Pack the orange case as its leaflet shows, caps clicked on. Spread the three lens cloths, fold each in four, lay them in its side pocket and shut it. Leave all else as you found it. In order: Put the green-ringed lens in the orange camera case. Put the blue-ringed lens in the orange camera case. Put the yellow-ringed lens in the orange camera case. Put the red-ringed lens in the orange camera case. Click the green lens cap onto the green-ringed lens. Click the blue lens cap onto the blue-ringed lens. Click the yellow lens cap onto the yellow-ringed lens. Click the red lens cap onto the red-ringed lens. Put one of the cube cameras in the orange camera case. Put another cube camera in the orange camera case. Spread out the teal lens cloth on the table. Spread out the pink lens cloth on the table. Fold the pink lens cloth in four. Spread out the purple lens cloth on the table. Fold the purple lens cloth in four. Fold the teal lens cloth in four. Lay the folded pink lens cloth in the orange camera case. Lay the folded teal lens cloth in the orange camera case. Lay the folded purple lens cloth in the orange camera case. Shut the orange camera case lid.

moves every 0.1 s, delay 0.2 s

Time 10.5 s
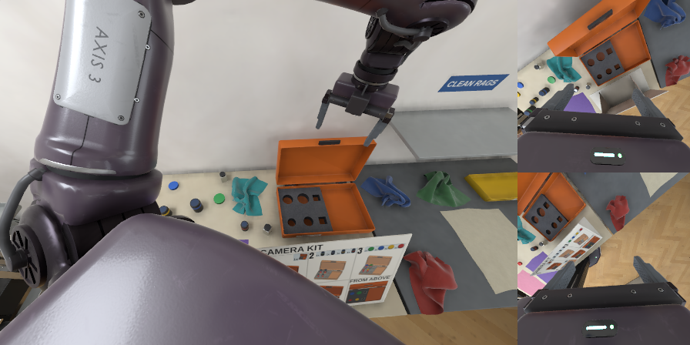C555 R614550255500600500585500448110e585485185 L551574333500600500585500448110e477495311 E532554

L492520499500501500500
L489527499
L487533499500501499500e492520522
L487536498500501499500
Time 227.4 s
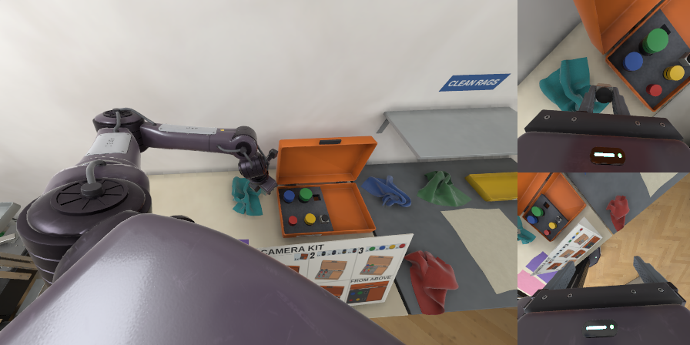C555 R614550255500600500585500448110e584485185 L510649338523595520566500425028e420568329 E532554

L529498496500516499500
L529498496501516500500
L529498496501517500500
L529499496500517500500
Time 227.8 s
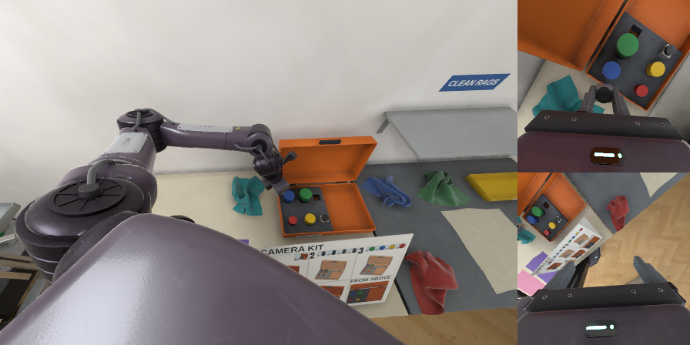C555 R614550255500600500585500448110e584485185 L523648336528595514545500411028e431571332 E532554

L529499495500516499500
L529498496500516499500
L529498497500516500500e530497505
L531499499500513500500
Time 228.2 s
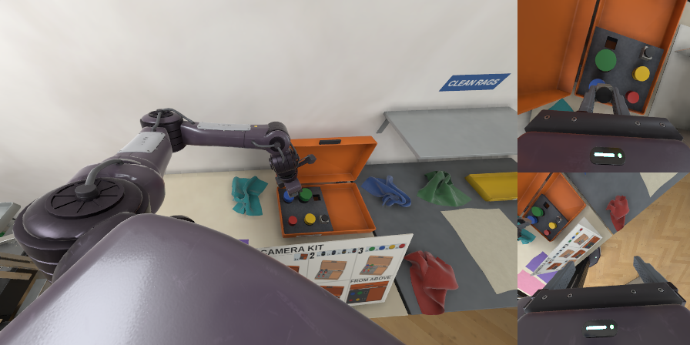C555 R614550255500600500585500448110e584485185 L536648335531595506521500402028e441572334 E532554

L534501503500509500500
L537503506
L539505509
L533511509501500499500
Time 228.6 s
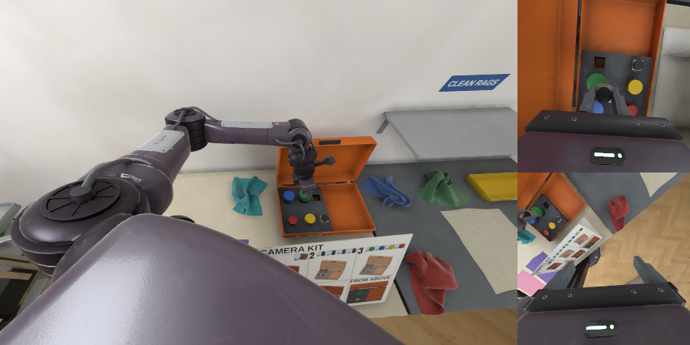C555 R614550255500600500585500448110e584485185 L552649336531595501506499400028e457572335 E532554

L524518507
L513523504
L505523502
L500517501
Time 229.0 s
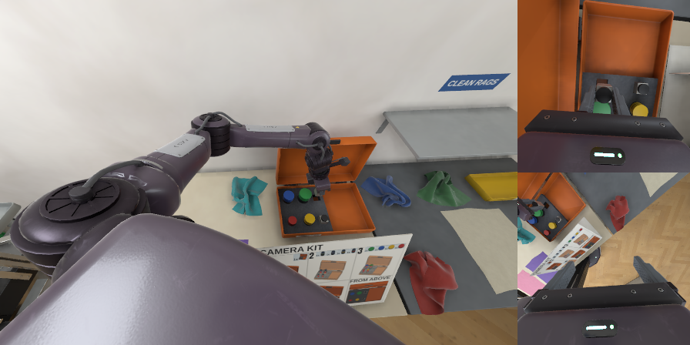C555 R614550255500600500585500448110e584485185 L564657339531595502506500400028e469575332 E532554

L499510500
hold
hold
L498499500
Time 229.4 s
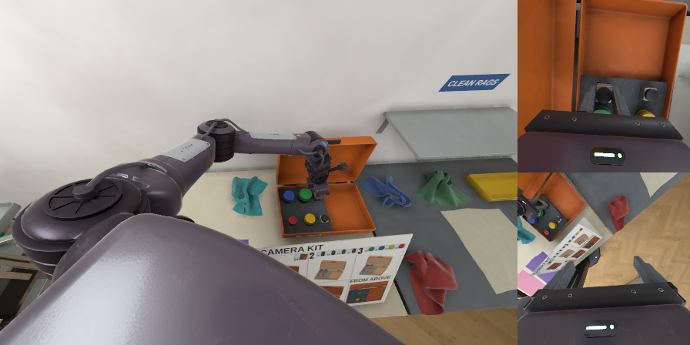C555 R614550255500600500585500448110e584485185 L565663340532595502506500400028e471577331 E532554

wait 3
L498499500
L497499500
hold
hold
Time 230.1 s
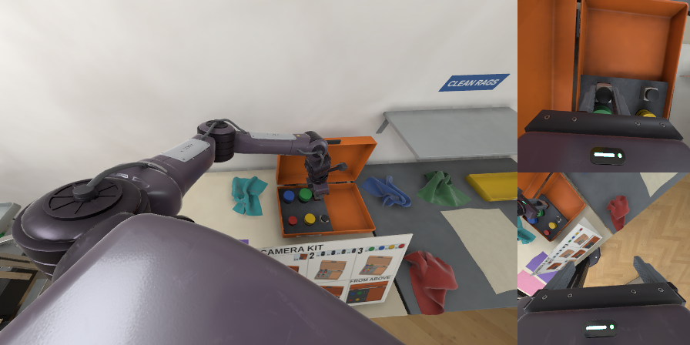C555 R614550255500600500585500448110e584485185 L564663340532595502506500400028e470577331 E532554

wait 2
L499500499
L499501499
L498502499
L498502500
L498503500
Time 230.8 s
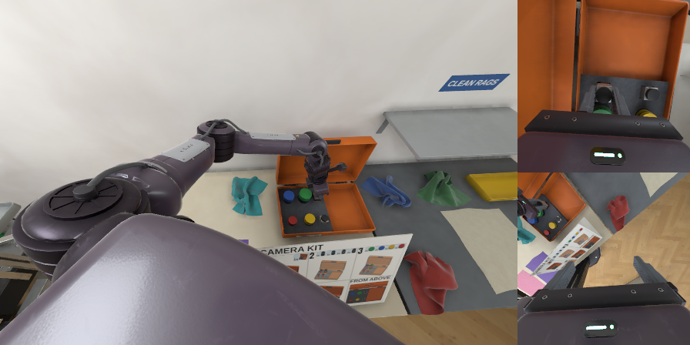C555 R614550255500600500585500448110e584485185 L564663340532595502506500400028e470578331 E532554

L499504499
L499505499
L499504499
L499504499
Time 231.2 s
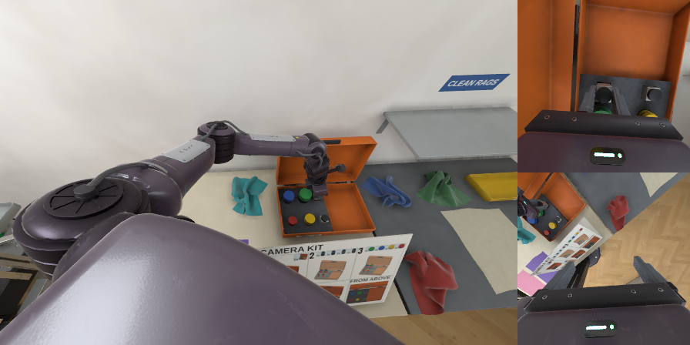C555 R614550255500600500585500448110e584485185 L564665340531595502506500400028e471579330 E532554

L499506499
L498499500
hold
hold
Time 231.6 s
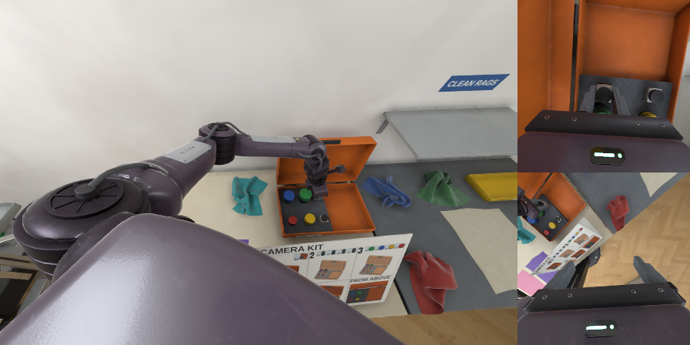C555 R614550255500600500585500448110e584485185 L565666340532595502506500400029e471579330 E532554

hold
hold
hold
L499498499
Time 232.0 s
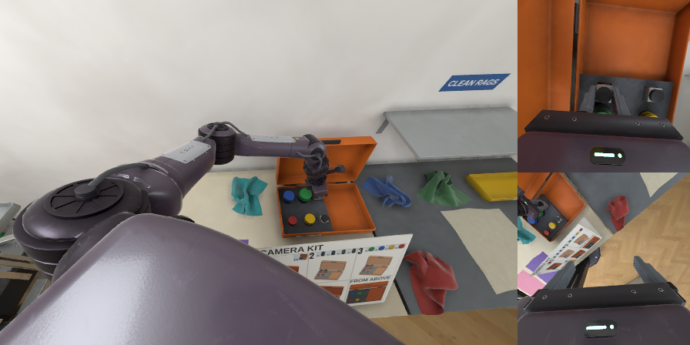C555 R614550255500600500585500448110e584485185 L564666340532595502506500400028e470579330 E532554

L499497499
L499496498
hold
hold
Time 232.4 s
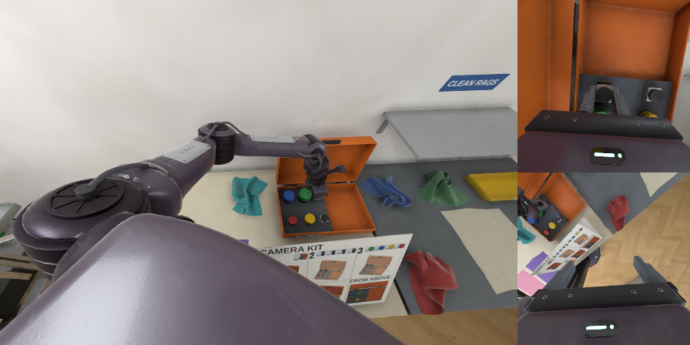C555 R614550255500600500585500448110e584485185 L564665340532595502506500400028e470579330 E532554

L498498500
hold
hold
hold
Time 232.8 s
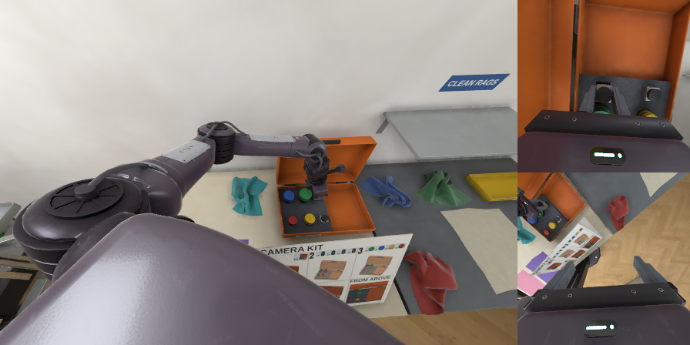C555 R614550255500600500585500448110e584485185 L564665339532595502506500400028e470579330 E532554

L499500500
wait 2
L499500499
L499501499
L499502500
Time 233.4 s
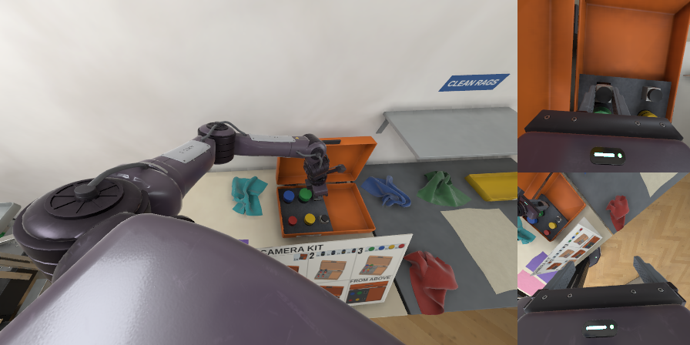C555 R614550255500600500585500448110e584485185 L564665340532595502506500400028e470579330 E532554

L499503500
L498504499
L498505499
L499499500
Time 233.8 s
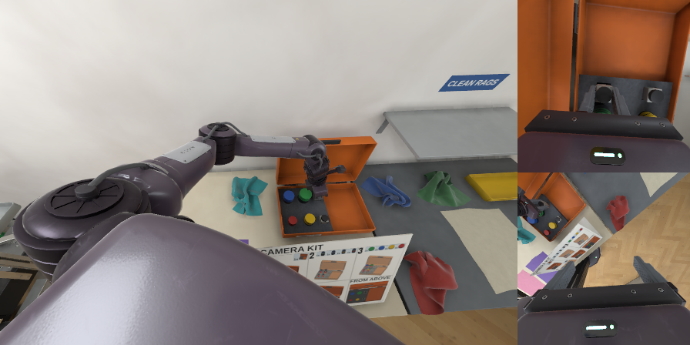C555 R614550255500600500585500448110e584485185 L564666340532595502506500400029e471579330 E532554

L498499499
hold
hold
hold
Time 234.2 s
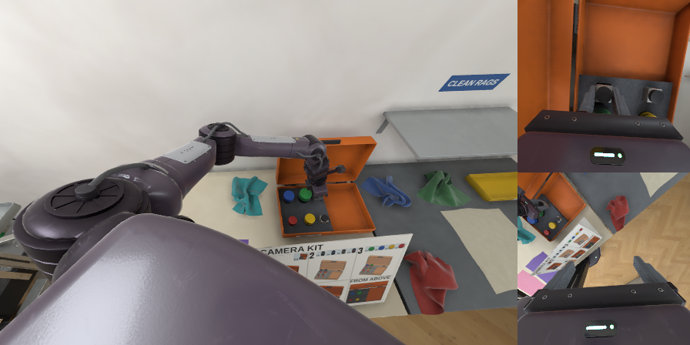C555 R614550255500600500585500448110e584485185 L564666340531595502506500400029e471579330 E532554

hold
L498497500
L499496500
L499496500500500497500
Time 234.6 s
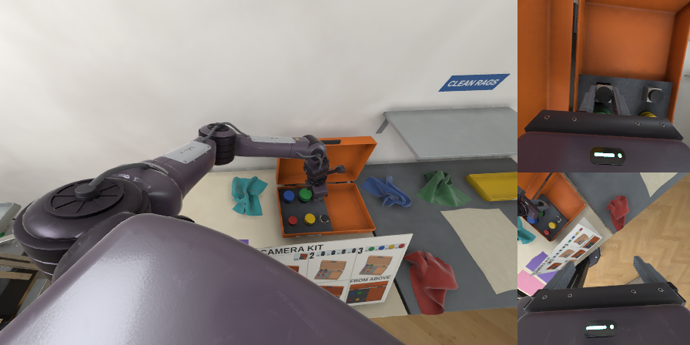C555 R614550255500600500585500448110e584485185 L564666340531595502506500400028e471579330 E532554

L500497499500500495500
hold
hold
L498499499500500499500
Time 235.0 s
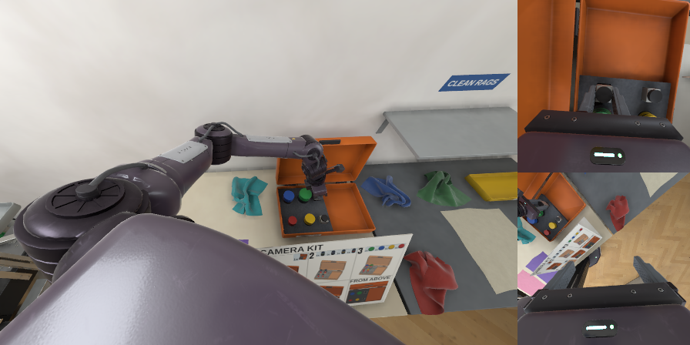C555 R614550255500600500585500448110e584485185 L564665340536593502506500400028e468580330 E532554

hold
L499500500
hold
hold
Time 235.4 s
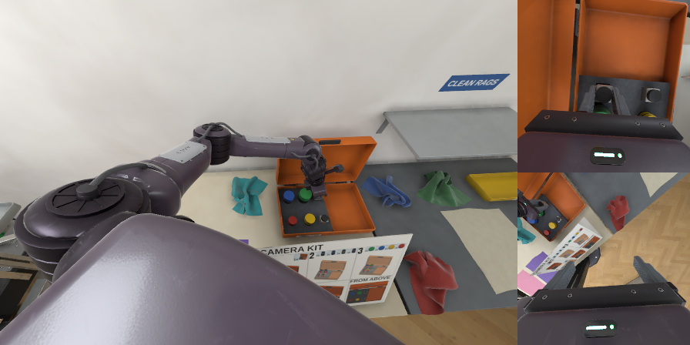C555 R614550255500600500585500448110e584485185 L564665340536593502506500400028e467580330 E532554

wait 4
L498500500
L498502500
L499503499
L499503499
L499504499
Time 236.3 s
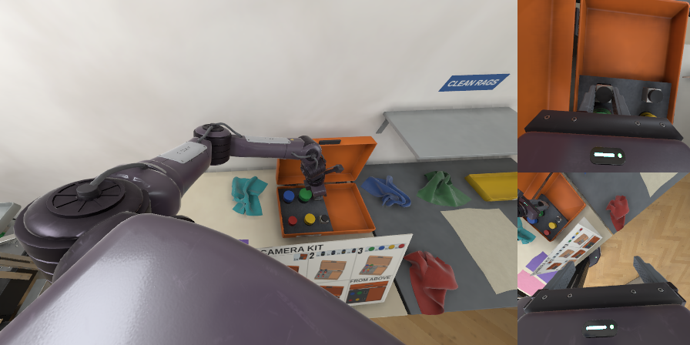C555 R614550255500600500585500448110e584485185 L564666340536593502506500400029e467580330 E532554

L499499500
L498499499
hold
L499499499
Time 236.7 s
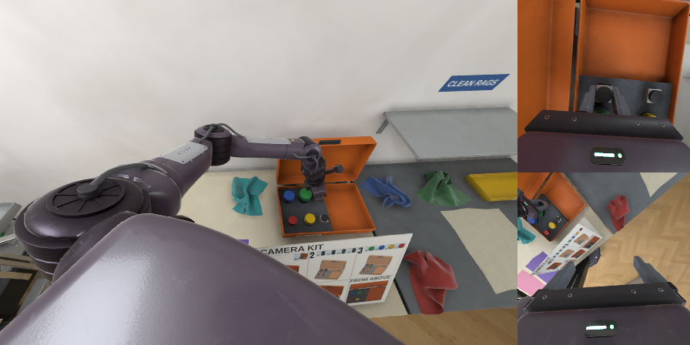C555 R614550255500600500585500448110e584485185 L564666340536593502506500400029e468580330 E532554

hold
hold
hold
L499498499
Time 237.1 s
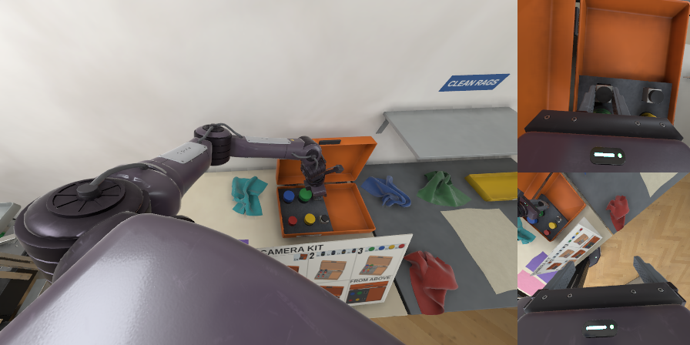C555 R614550255500600500585500448110e584485185 L564666340536593502506500400028e468580330 E532554

hold
L500498500
L500498500
L500498499
hold
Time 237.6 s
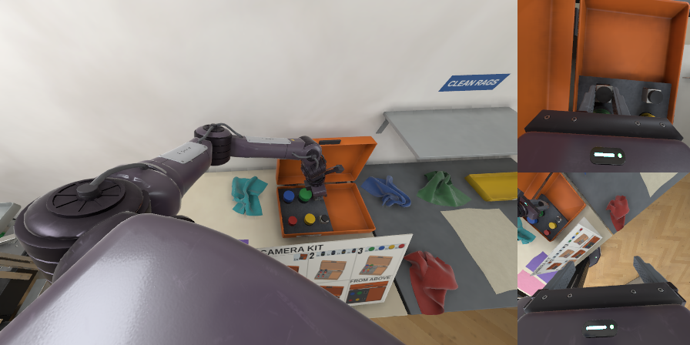C555 R614550255500600500585500448110e584485185 L565666340536593502506500400028e468580330 E532554

L499500500
L499502500
L499503499
L498503499
L498503500
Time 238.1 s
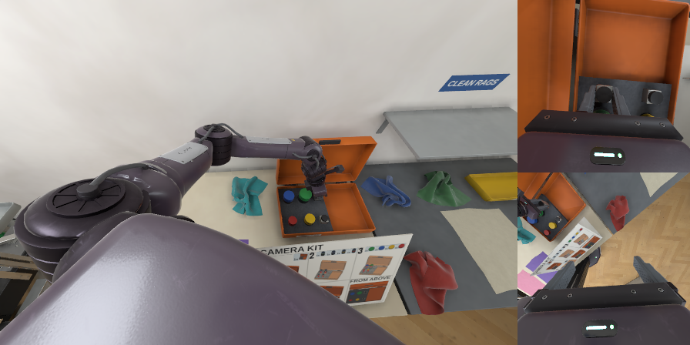C555 R614550255500600500585500448110e584485185 L565667340536593502506500400028e468581330 E532554

L498503500
L499503499
L499503499
L499503499
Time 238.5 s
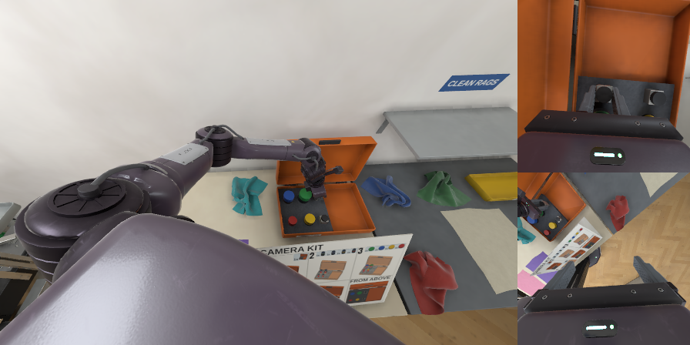C555 R614550255500600500585500448110e584485185 L565668340536593502506500400028e468581329 E532554

L498503499
L498503500
L499503500
L499503499
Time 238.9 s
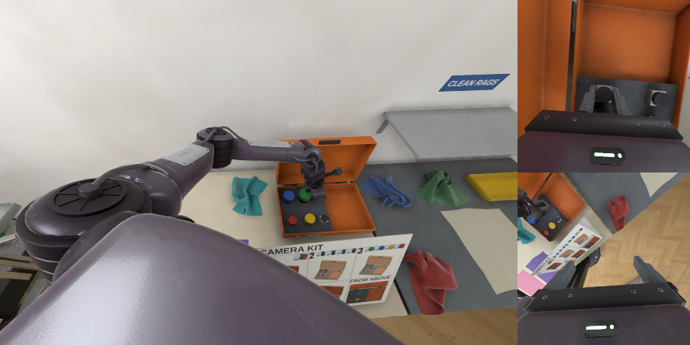C555 R614550255500600500585500448110e584485185 L565670339536593502506500400028e469582329 E532554

L499503499
L499503499
L499503500
hold
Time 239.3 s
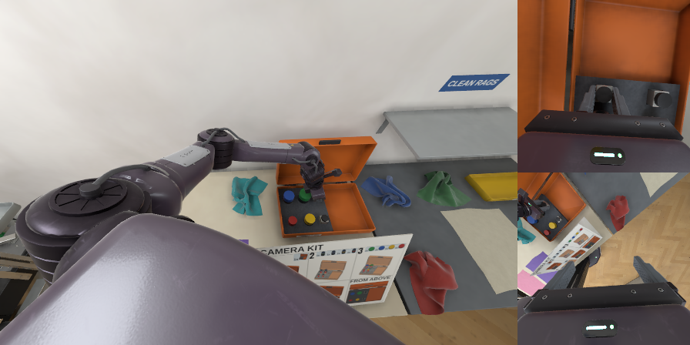C555 R614550255500600500585500448110e584485185 L565672340536593502506500400028e469583328 E532554

L499499500
hold
hold
hold
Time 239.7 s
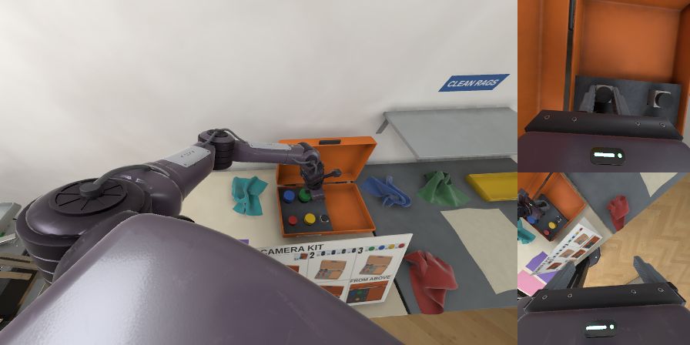C555 R614550255500600500585500448110e584485185 L565672340536593502506500400028e469583329 E532554

hold
hold
L499499499500500500515
hold
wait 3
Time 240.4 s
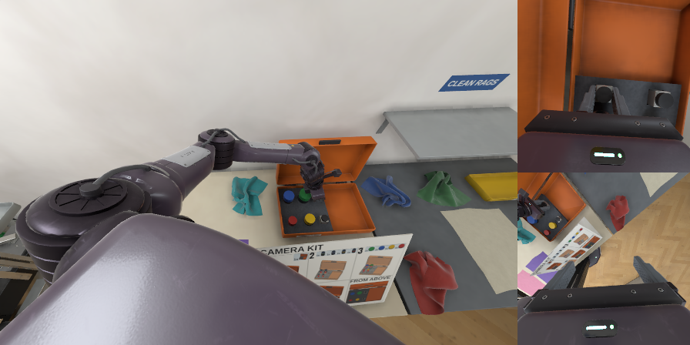C555 R614550255500600500585500448110e584485185 L565672339536593502506500400028e469583328 E532554

hold
hold
L498496500
L498492500
L499484499
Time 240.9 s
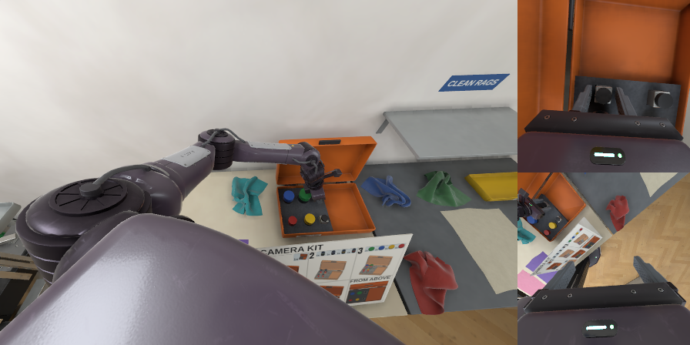C555 R614550255500600500585500448110e584485185 L565672339536593502506500400043e469583329 E532554

L499477498
L498473497
L497472495
L494474492500502503500
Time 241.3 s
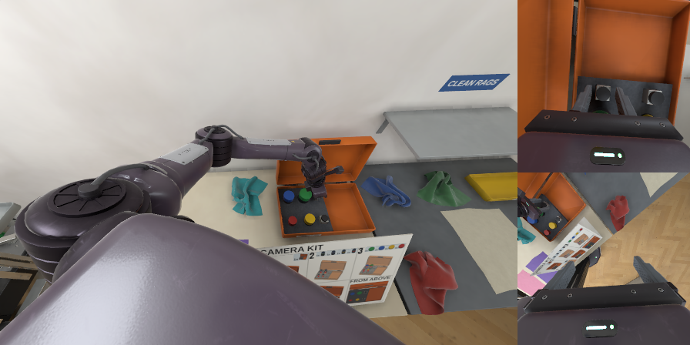C555 R614550255500600500585500448110e584485185 L565664339536593502506500400043e467580330 E532554

L490478488501505506500
L487481483501506508500
L485484480500506510500
L484485480500507510500e514483503
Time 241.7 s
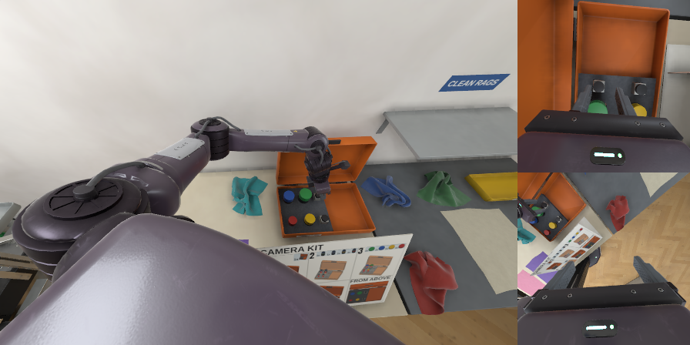C555 R614550255500600500585500448110e584485185 L562654335530595501501501400043e468575332 E532554

L483486479501507510500e514477504
L483486479501507510500e515477503
L483486480500507510500e516479501
L483487482501506510500e516478500
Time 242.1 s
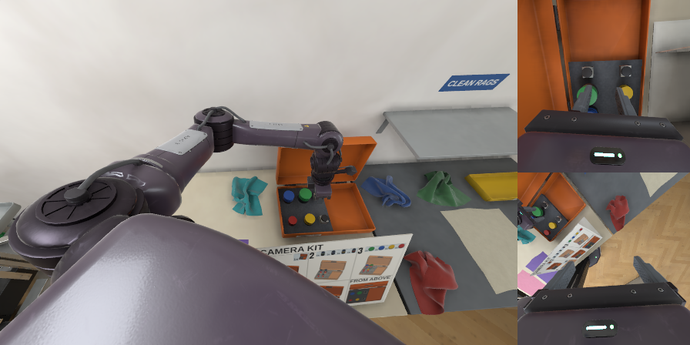C555 R614550255500600500585500448110e584485185 L555648326516599500491502400043e473567334 E532554

L486488483501506509500e515479499
L489491488500504506500e511484499
L493494493500502504500e507489499
L496497497e505493499
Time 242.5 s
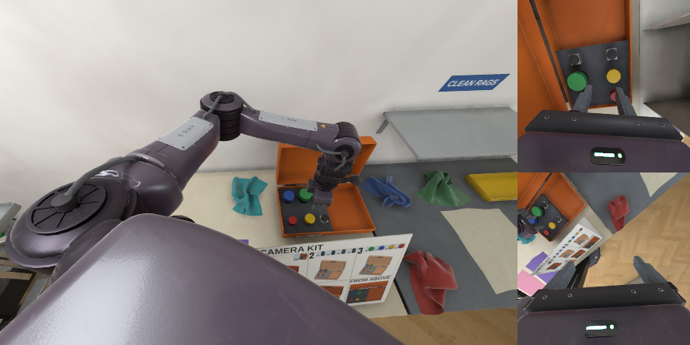C555 R614550255500600500585500448110e584485185 L549642318502600501481501402043e478558334 E532554

L498499498
hold
hold
hold
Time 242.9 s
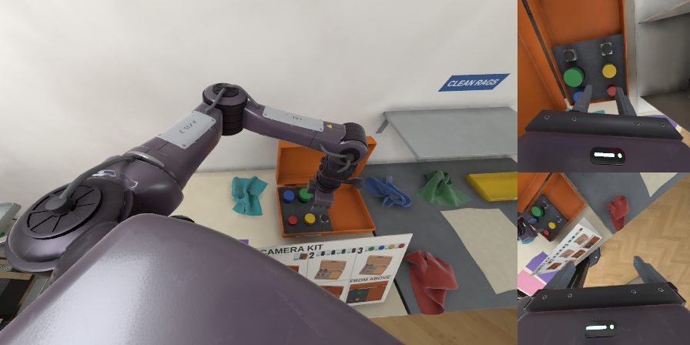C555 R614550255500600500585500448110e584485185 L548641317500600500480500402043e479556334 E532554

hold
R498499499501500500500
R498498498502501501500
R499497497503501501500 L498499500500501500500
R499497496504501501500e499502492
R498497496505501502500e498503489
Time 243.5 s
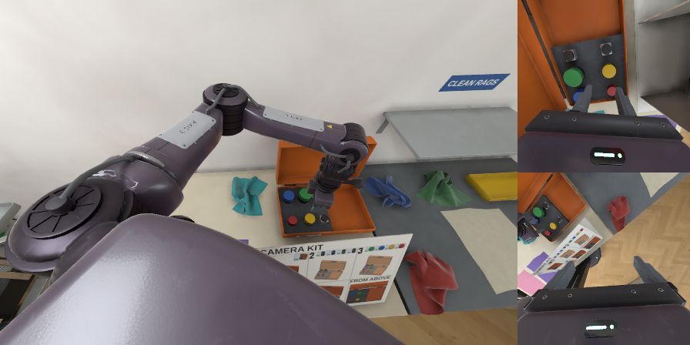C555 R614550255499600502585502447110e585486183 L548641317500600500480500402043e479556334 E532554

R498496496507501503500e500506486
R498496496508501503500e501508484
R497496496508501504500e501510482
R496497496509501504500e502512481
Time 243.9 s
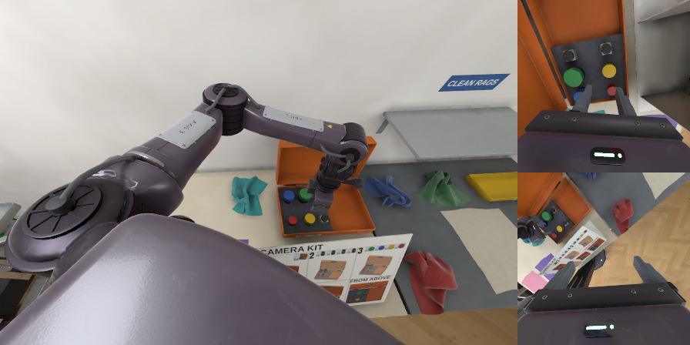C555 R615548253495599511584510446110e584489175 L548641317500600500480500402043e479556334 E532554

R495497497510501505500e502514479
R493496498511500506500e503516478
R492496498512499506500e504520478
R491497499512498506500e505523478
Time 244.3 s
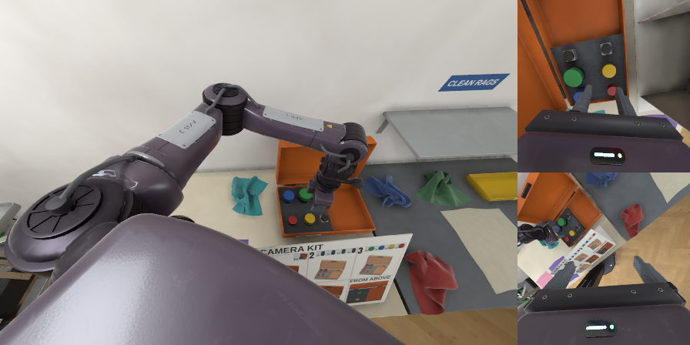C555 R613547252488596526582524448110e584495165 L548641317500600500480500402043e479556334 E532554

R491498501513497507500e507525480
R491500502513496507500e509528481
R492503503513495507500e512532484
R493506505513494507500e515535487
